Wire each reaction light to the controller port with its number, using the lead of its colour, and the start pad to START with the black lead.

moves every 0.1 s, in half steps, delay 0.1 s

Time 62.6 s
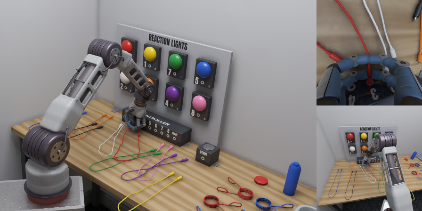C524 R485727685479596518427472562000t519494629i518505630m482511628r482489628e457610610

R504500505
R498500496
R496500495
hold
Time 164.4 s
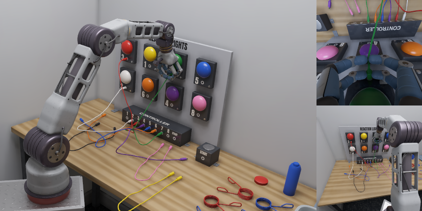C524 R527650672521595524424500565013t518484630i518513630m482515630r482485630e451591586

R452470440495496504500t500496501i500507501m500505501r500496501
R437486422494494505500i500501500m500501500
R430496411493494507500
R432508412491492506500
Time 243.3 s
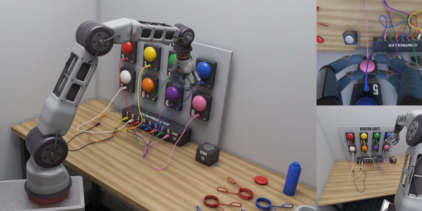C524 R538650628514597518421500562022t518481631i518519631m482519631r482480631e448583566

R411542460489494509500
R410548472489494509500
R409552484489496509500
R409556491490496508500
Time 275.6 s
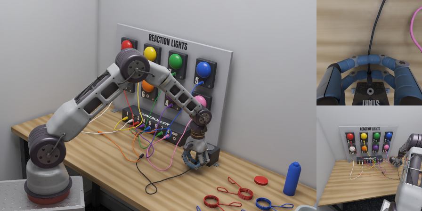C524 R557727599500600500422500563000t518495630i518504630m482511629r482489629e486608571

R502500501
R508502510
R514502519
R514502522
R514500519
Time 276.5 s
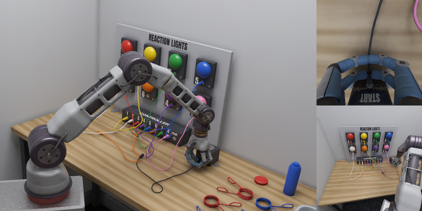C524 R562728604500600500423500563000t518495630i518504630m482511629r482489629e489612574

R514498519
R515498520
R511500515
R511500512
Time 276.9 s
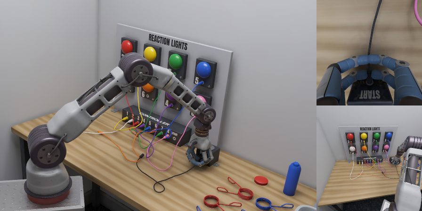C524 R563728605500600500423500563000t518495630i518504630m482511629r482489629e490613575

R504500505
R497500498
hold
R498502496
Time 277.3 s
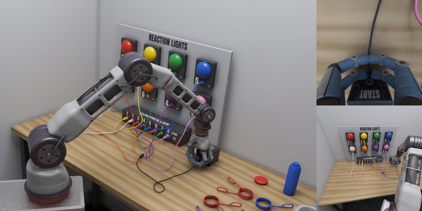C524 R562728605501600501423500563000t518495629i518504630m482510629r482489629e489612575

hold
hold
R502502504t501517486i500473476m500474480r500527480
R505502506t501506494i500487489m500486491r500515491
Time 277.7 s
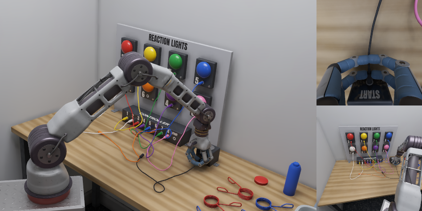C524 R562728605500600501422500563000t518495630i518504630m482511629r482489629e489613575

Rt500492499i500507498m500502499r500499499
R504498505t500487502i500515501m500508502r500492502
R497478498500502500500t500488502i500517501m500509502r500491502
R487456484i500512502m500508502r500491502
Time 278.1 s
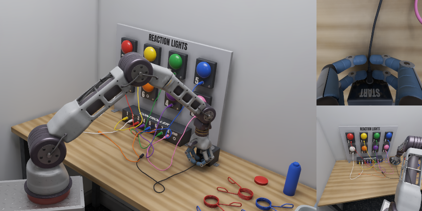C524 R563726605500600500423500564016t519483630i518515630m482517630r482483630e489612575

R468450458500504500500i500504501m500503501r500497501
R450460439500504500500
R437474425499504502500i500499500m500499500r500501500
R434488420499506502500
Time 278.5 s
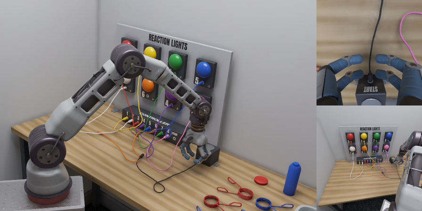C524 R555718596501600501424500565023t519481630i518520631m482520631r482480631e482604570

R428494421500506500500
R422494427500506500500
R410494448499506502500
R401496471499508502500
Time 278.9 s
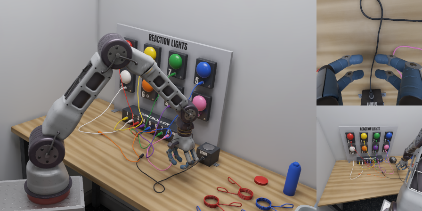C524 R536716579500600501428500569022t519481630i518519631m482519631r482480631e468591560

R398498500499508502500
R401500524499506502500
R403500545499506502500
R407502557500506500500
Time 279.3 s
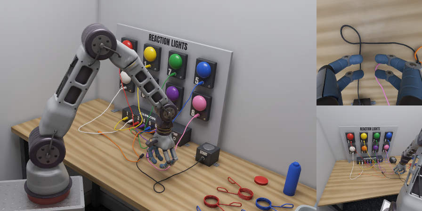C524 R515716583500600500431500573022t519481630i518519631m482519631r482480631e455585560

R411502562500506500500
R413502564502506501500
R413502564
R414506562502504501500
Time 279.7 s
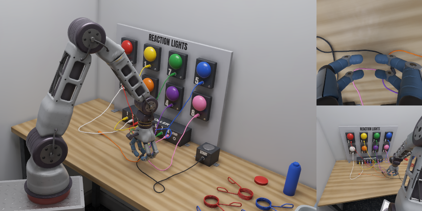C524 R499716595501600500434501575022t519481630i518519631m482519631r482480631e447582563

R429522561502506501500
R450538555501506503500
R478546539
R499542523
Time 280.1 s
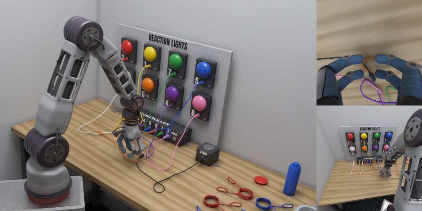C524 R486723607500600500437500578022t519481630i518519631m482519631r482480631e445583571

R505526511
R502510504
hold
hold
R510500507494500505500
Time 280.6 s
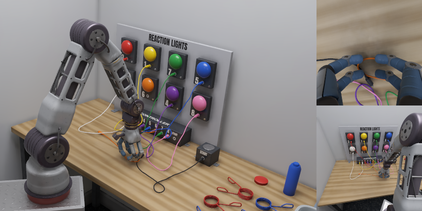C524 R486727608500600500437500578022t519481630i518519631m482519631r482480631e447585574

R521500515488498514500
R533502523482498522500
R538502526479496527500
R537510528479496524500
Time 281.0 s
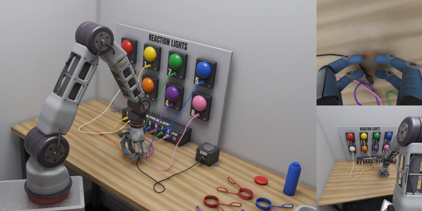C524 R491727612488599491436500577022t519481630i518519631m482519631r482480631e456591581

R529518522482498519500
R515526513489498512500
R507526505
R502516501
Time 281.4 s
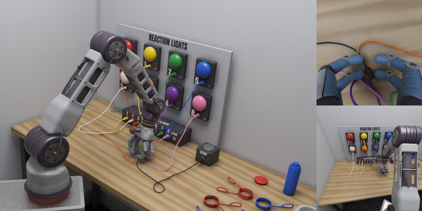C524 R496730615477595480435500576022t519481630i518519631m482519631r482480631e464598587

hold
R500506500
hold
Rt500501500i500498500m500499501r500501501
Rt500505500i500495500m500496501r500505501
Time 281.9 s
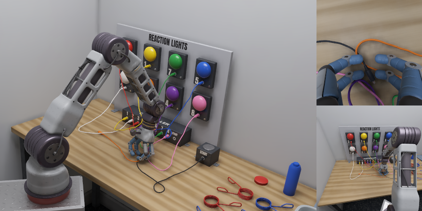C524 R496731615477595480434500575022t519481630i518519631m482519630r482481630e465599588

Ri500495500
Ri500495500m500500501r500505500
Rt500503500i500495500r500505500
hold
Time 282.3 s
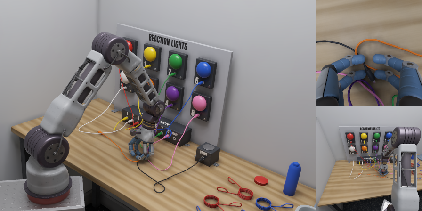C524 R496731615477595480434500575012t519486630i518514631m482519630r482486630e465599588

Rt500503500i500498500
Rt500501499i500496498m500496499r500503499
Rt500507495i500486492m500485494r500513493
Rt500513490i500478484m500476486r500522484
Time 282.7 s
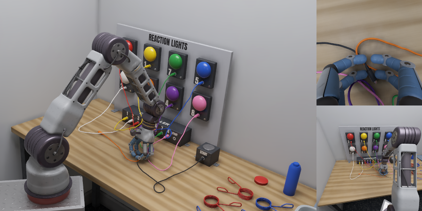C524 R496731615477595480434500575004t519489630i518509630m482519629r482489630e465599588

Rt500515490i500478483m500474484r500524482
Rt500511494i500484489m500479488r500521486
R500500500t499509496i500486492m500482492r500519489
R500492500t500497504i500507504m500497504r500498503
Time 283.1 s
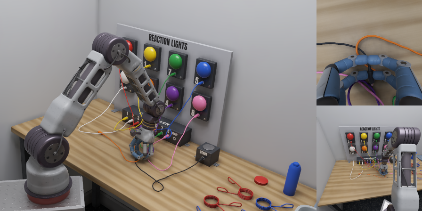C524 R496732615477595480434500575000t519493627i518504627m482514627r482491628e465599588

R500482500r500497502
R494472501500490500500t500497502m500496503
R489468505500480500500m500495500
R492476504500484500500
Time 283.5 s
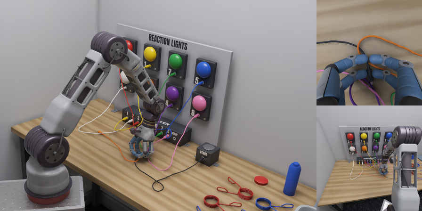C524 R495727615478595479431500572004t519490631i518510630m482513633r482487632e461596587

Rm500496499r500502499
Rm500496498r500503499
Rr500504498
R500500500500498500500m500496497
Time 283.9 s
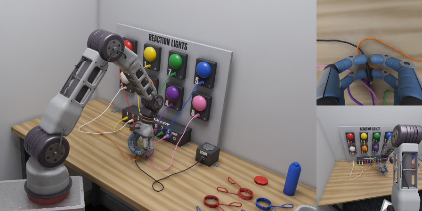C524 R494725616479595478427500569005t518489630i518510631m482511633r482486632e461596587

R497500501500490500500r500505498
R493498500500482500500m500496497r500506497
R490498500500474500500
R488496499500468500500m500496497r500506497
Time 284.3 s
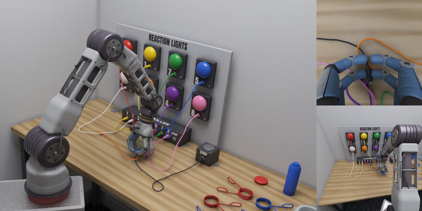C524 R494725616481595476421500562005t518489630i518510631m482511632r482487632e459595587

R488496499500464500500r500507497
R488496499501464498500
R489498502501464498500r500507497
R487498501500464500500m500495497
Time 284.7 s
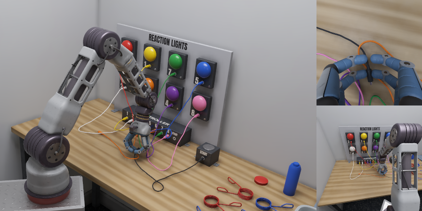C524 R491724616488596473408500540005t518489630i518510631m482512631r482488631e455593588

R489500502500464500500r500507496
R489502502500466500500m500494497
R489506502500466500500r500507496
R489508502500464500500r500508496
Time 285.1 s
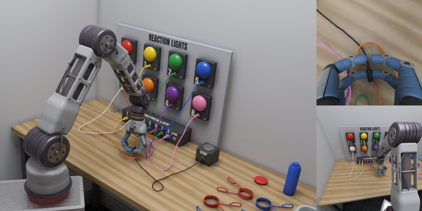C524 R489725616495595471401500515005t518489630i518510631m482512631r482488631e452592588

R488508504501464498500m500493496
R488508504501466498500
R489512505500470500500
R493518503500476500500
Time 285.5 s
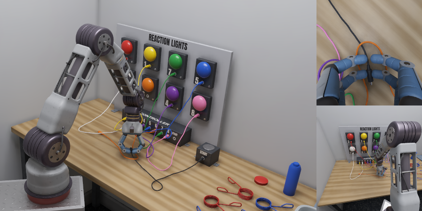C524 R487727617503596471401500490005t518489630i518510631m482512631r482488631e449592589

R496524502
R497526501500496500500m500493496
R500518500m500492496r500509495
R500506500
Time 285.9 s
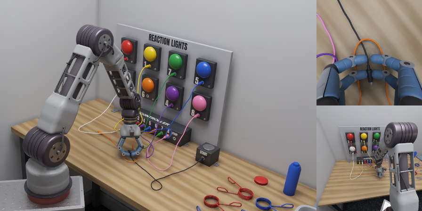C524 R486731617506596471402500481005t518489630i518510631m482512630r482488630e450594592

Rm500492497r500509496
hold
Rt500498500i500503500m500494497r500507496
R500502500500500500500t500494500i500506500m500498498r500503497
Rt500492500i500508500m500502498r500499497
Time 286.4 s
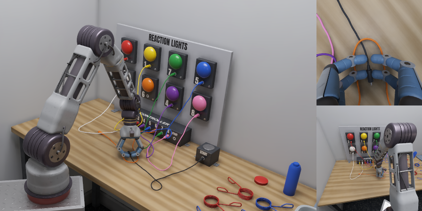C524 R486731617506596471402500481010t518487630i518513631m482512630r482488630e450594592

Rm500503498r500497498
Rm500503499r500497499
Rm500503500r500496500
Rm500504502r500496502
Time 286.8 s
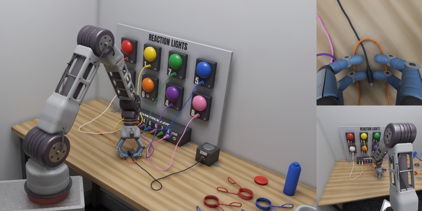C524 R486732617506596471402500481021t518481630i518518631m482515628r482485628e451594592

Rr500496502
R500500500503500499500
R501500498513496502500m500502502r500498502
R502498494524492507500m500502502
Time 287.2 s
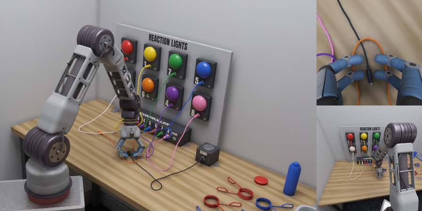C524 R486732617506596473402500481022t518481630i518519631m482518629r482482630e450594592

R503500492530490509500
R503504492532490507500
R502508497525492505500
R503508499518494505500
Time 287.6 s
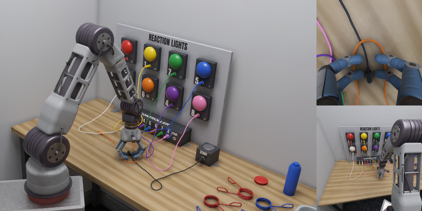C524 R487732616501600496404500473022t518481630i518519631m482519631r482481631e451590583

R502508501511496502500m500500499r500500499
R501508498
hold
hold
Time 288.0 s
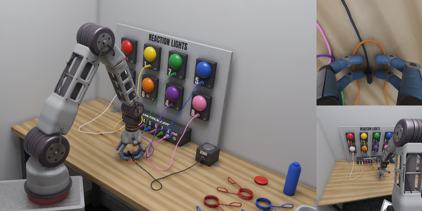C524 R487733616500600501404500472022t518481630i518519630m482519630r482481630e452589582

Rt500501501i500499501m500499501r500501501
Rt500505501i500496501m500496501r500504501
hold
Rt500504500i500495500m500495500r500505500
Rt500503500i500495500m500495500r500505500
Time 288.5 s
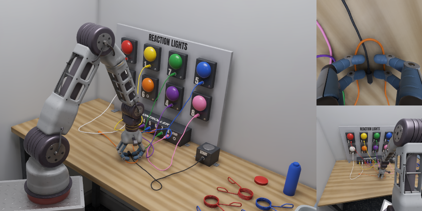C524 R487733616500600501404501472014t518485631i518516630m482515631r482485631e452589582

Rt500503500i500495500m500495500r500505500
Rt500503500m500495500r500505500
Rt500503500i500496501m500501500r500500499
Rt500504500i500495500m500501500
